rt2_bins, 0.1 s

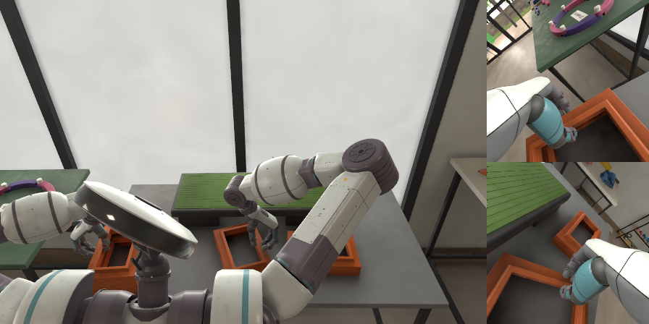R 586 -233 85, -16 19 -97, 5 -98 -20, 17, tips 22 39 153, 30 77 154, 6 77 154. L 544 353 102, 0 -22 -98, 7 -97 22, 30, tips 22 -31 153, 30 -81 154, 6 -82 154. Base. Camera -309 -233 1065, 82 4 -57, 3 -100 -4

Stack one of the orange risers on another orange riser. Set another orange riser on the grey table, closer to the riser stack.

0 129 128 129 128 128 130 188 128 125 128 128 131 128 128 131 128 128 129 128 128 128 128 217 128 135 130 128 124 129 128 126 129 128 128 128
